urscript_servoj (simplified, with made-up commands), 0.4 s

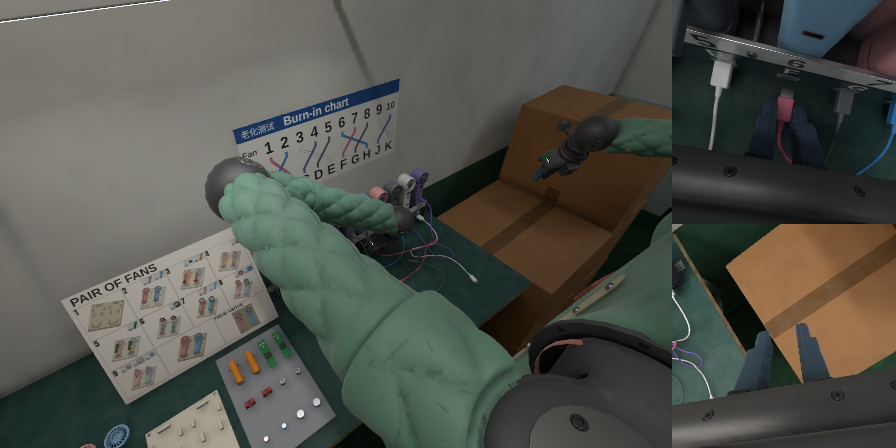R joints 104 110 -115 136 -124 67 -127, 482 -610 254, 44 -16 -88, -35 -94 0, 25. L joints 89 5 -125 98 -129 62 -68, 718 -154 39, 47 0 -88, 0 -100 0, 15. Torso joints 795. Base. Camera 122 372 842, 64 -40 -66, -57 -82 -5
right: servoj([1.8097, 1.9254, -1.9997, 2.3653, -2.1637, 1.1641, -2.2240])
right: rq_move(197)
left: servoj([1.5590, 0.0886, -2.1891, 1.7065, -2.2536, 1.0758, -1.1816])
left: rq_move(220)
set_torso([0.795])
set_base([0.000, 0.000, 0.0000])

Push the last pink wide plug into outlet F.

left: servoj([1.5605, 0.0923, -2.1879, 1.6855, -2.2430, 1.0614, -1.2048])
left: rq_move(255)
set_base([0.000, 0.000, -0.0001])
